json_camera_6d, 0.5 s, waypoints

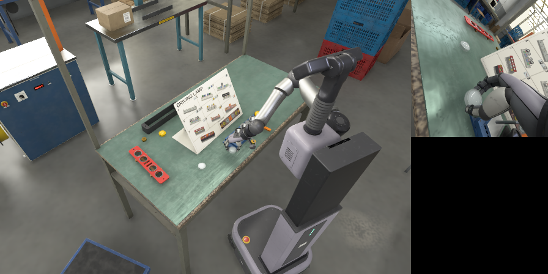R 141 64 1406, -1 67 74, -98 -17 13, 32, tips 12 16 104, 20 61 105, 5 61 105, -8 35 47. Base. Camera 1915, 1 -68 -74
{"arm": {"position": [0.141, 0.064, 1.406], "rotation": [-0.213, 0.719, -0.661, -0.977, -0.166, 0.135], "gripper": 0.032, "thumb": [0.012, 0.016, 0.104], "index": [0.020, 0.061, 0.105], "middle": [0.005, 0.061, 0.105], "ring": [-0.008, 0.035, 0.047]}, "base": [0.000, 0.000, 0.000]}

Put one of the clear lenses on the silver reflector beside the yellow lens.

{"arm": {"position": [0.167, -0.019, 1.373], "rotation": [-0.305, 0.701, -0.645, -0.952, -0.234, 0.196], "gripper": 0.017, "thumb": [0.015, 0.044, 0.096], "index": [0.018, 0.046, 0.101], "middle": [0.005, 0.047, 0.100], "ring": [-0.008, 0.036, 0.047]}, "base": [0.000, 0.000, 0.000]}
